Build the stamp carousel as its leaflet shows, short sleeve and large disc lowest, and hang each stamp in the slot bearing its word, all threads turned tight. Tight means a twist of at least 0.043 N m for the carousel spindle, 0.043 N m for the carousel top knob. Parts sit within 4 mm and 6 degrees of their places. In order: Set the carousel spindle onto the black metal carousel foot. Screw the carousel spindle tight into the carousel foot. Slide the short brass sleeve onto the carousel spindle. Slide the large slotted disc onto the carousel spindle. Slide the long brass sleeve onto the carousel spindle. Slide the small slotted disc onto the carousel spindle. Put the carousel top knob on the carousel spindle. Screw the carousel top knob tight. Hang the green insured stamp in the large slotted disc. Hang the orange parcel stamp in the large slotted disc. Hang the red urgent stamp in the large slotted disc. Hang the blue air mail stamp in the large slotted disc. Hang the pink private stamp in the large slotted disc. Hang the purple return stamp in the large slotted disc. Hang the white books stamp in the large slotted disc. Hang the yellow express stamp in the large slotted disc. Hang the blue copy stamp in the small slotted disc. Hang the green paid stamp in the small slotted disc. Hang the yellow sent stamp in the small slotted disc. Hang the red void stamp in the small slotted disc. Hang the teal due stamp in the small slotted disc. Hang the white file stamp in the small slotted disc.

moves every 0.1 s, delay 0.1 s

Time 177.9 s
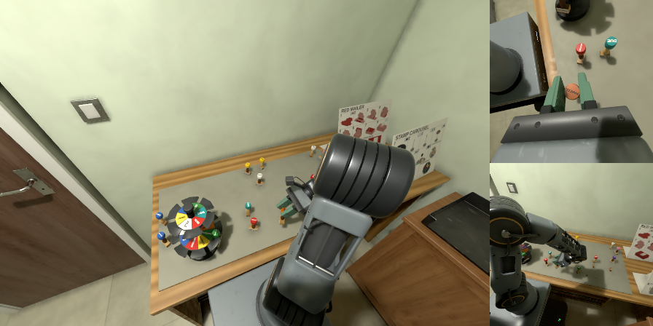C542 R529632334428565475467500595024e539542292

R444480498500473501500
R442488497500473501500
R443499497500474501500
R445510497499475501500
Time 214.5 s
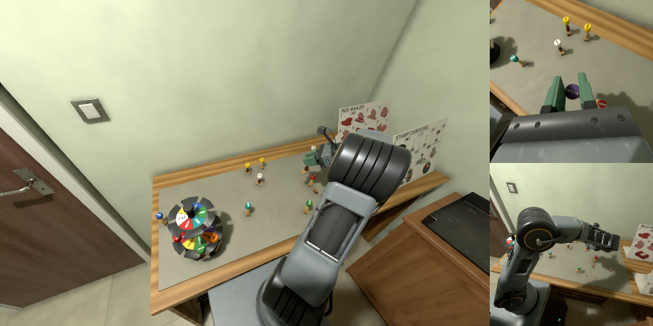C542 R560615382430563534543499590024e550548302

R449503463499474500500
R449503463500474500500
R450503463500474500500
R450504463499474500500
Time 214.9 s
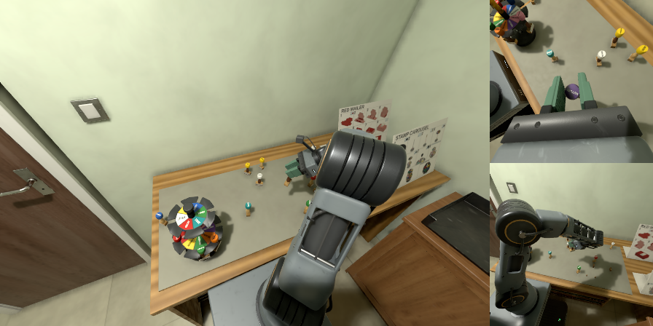C542 R538616366422563505506499600024e542544297

R451507464499475500500
R452511465500476500500
R452517467500476500500
R453521469500477499500
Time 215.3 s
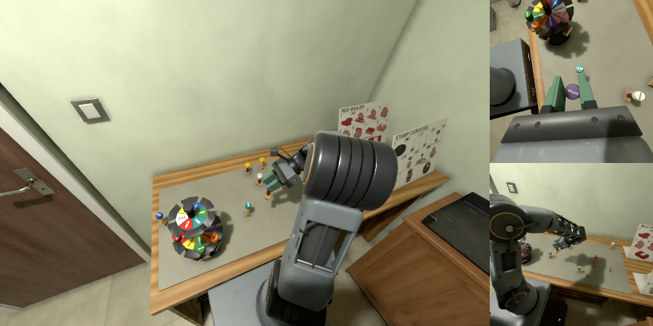C542 R516619349426563476469500595024e534541293

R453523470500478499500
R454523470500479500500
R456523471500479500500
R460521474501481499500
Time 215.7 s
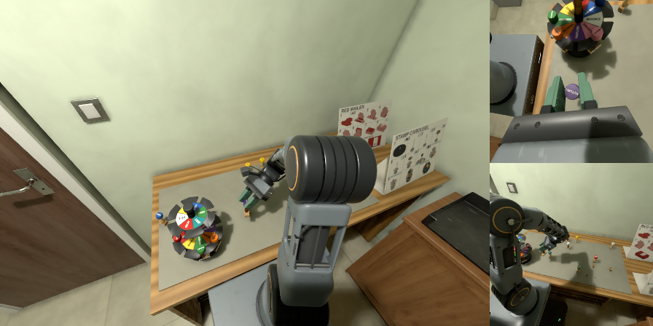C542 R496629336439564453439500579024e527542295

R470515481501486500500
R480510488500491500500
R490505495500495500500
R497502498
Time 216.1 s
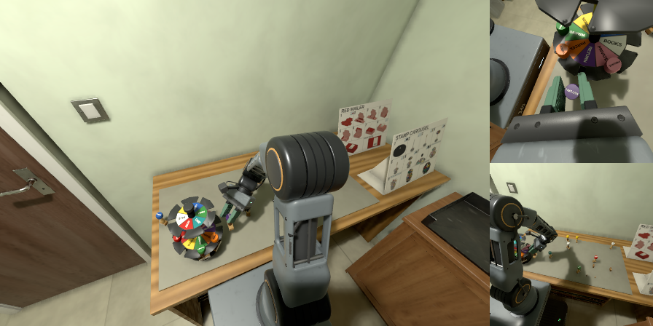C542 R483636327451565441423500564017e521543298

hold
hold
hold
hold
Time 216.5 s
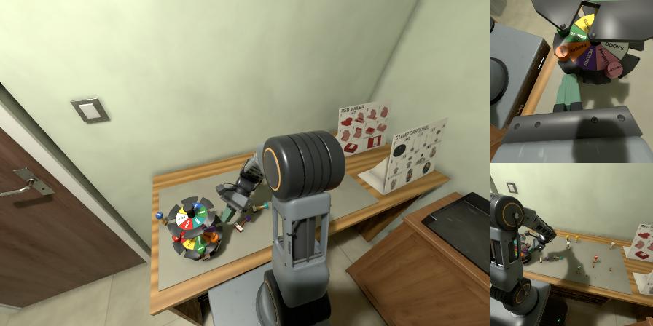C542 R482636326452565440422500562000e521543298

hold
R507503506502500498538
R516506514504501497500
R527510524507502495500
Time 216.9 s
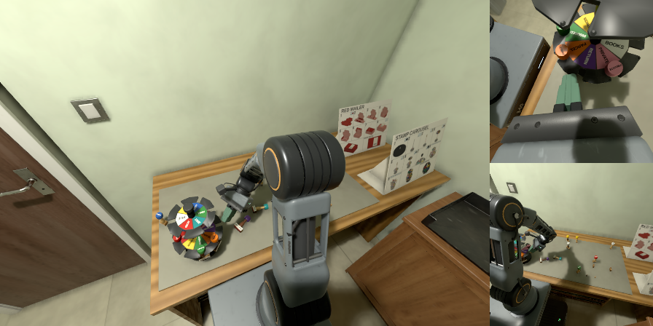C542 R483637327453566441422500562000e521543299

R535514532509502492500
R540516536510502491500
R539515535510502491500
R531511527508502493500
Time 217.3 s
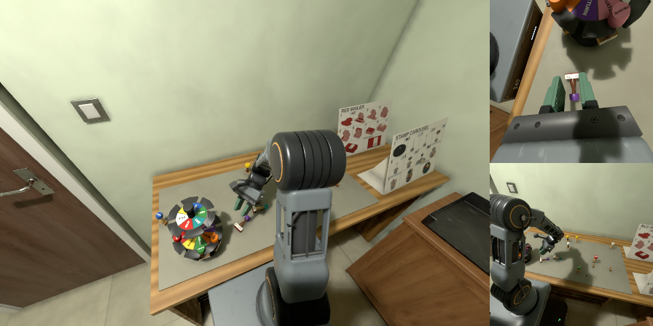C542 R497642340459577451424500565031e525545303

R520508518505502495500
R509504509503501497500
R503501503
R500500500
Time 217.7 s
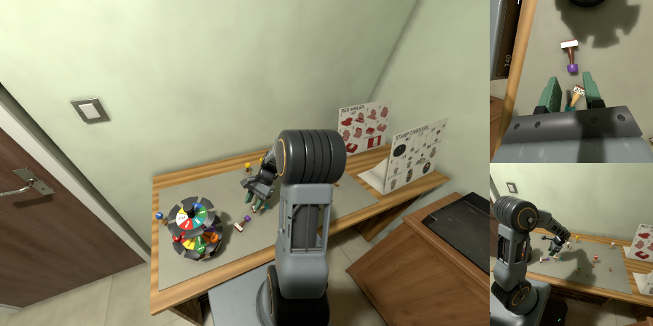C542 R507646348463584459425500567038e527546307

hold
R499501499
R495504495
R490508490
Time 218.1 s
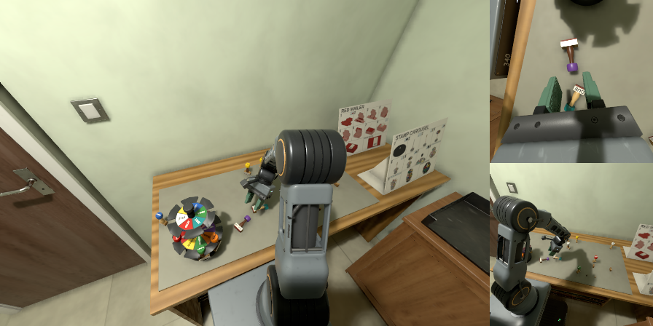C542 R507646349464584459425500566038e527546307

R486513485500501500500
R484517483500502500500
R488519488
R495520494
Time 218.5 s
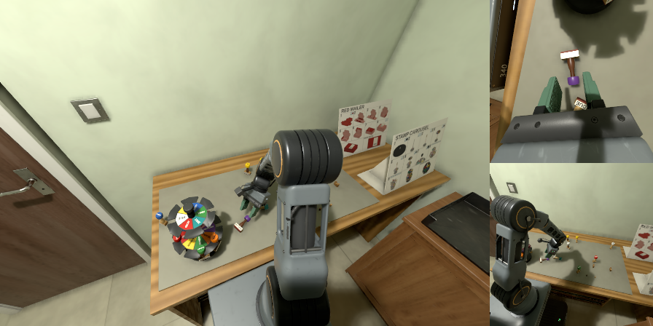C542 R501652343463584460426500567038e525546306

R499520498
R500519500
R500515500
R500511500
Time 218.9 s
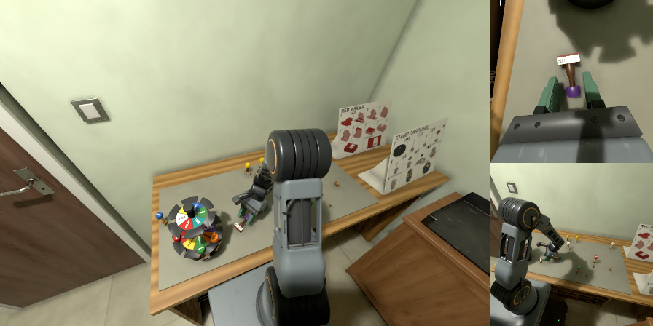C542 R500661341463584460426500568038e524549312

hold
R500502500
hold
R500501500500500500462
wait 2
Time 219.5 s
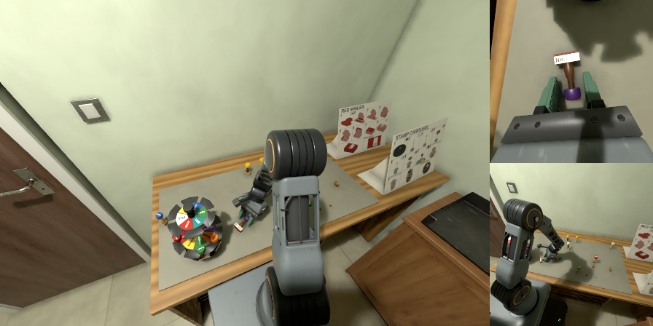C542 R500663341463584460426500568038e523551314

hold
hold
hold
hold
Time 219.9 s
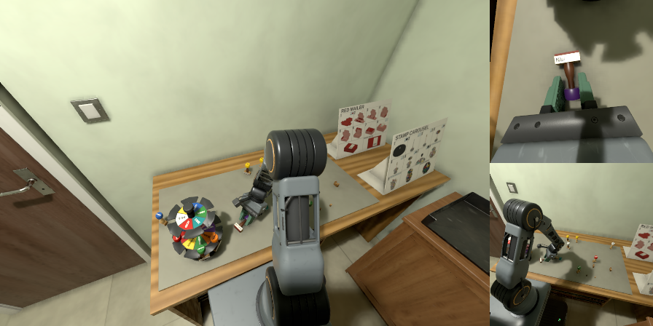C542 R500663341463584460426500568024e523551314

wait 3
R500497501
R499492502501501500500
R496482505503503498500
R492473510506507494500
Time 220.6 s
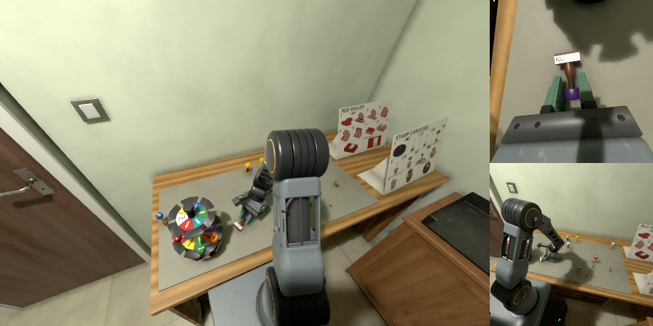C542 R499661341463585461427500569024e523550312

R486466519510511488500
R482464525514515484500
R484470525515517481500
R488478524515517478500
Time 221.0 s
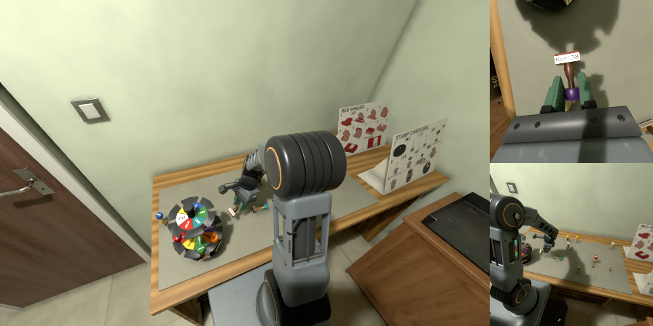C542 R493646350476596483441500581024e522543299

R493488521514516475500
R497496518513515474500
R499500516512515474500
R500500516511515473500
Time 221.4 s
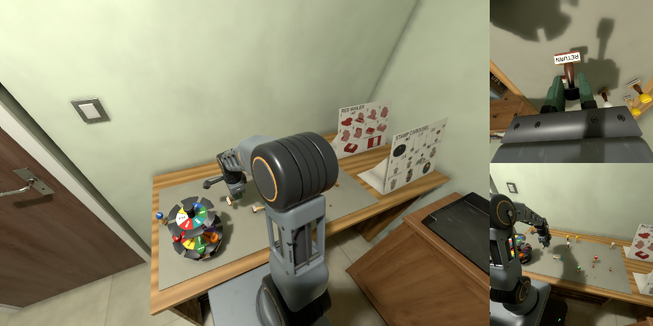C542 R490642359513599505462501592024e517542295

R499501516509515472500
R497503515507516472500
R495505515505516471500
R494507514503515472500
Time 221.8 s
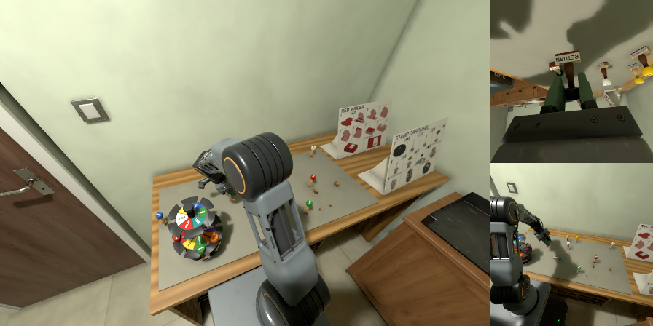C542 R489643366555583509484500599024e505549304

R494511512502512477500
R496513508501509483500
R498515504500505490500
R499517502500502496500
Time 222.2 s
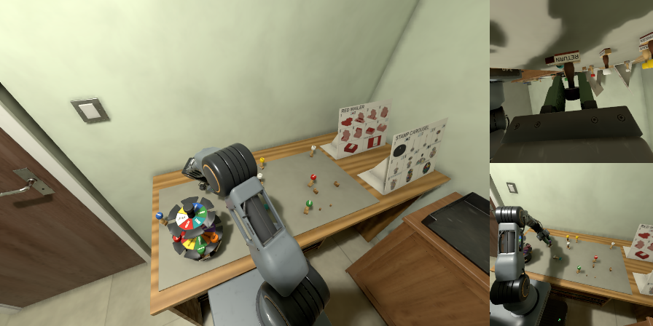C542 R487648370579562499501500600024e491564317

R500514501
R500509500
hold
R500502500
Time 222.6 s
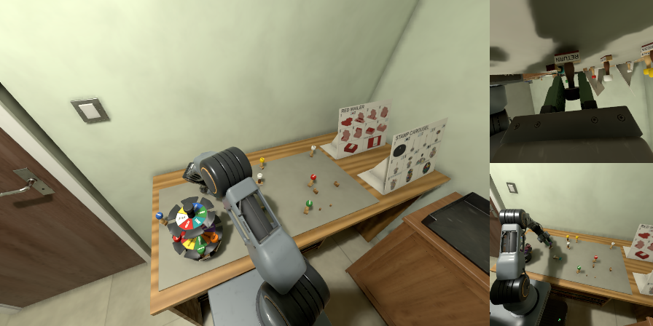C542 R487653371580560499502500600024e489569320

hold
R501500500
hold
R501501499
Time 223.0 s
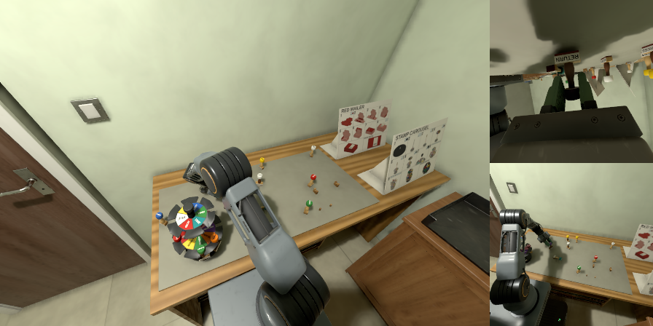C542 R487653371580560499502500600024e489569320

R502503499
R501505500
R500505500
R500500500
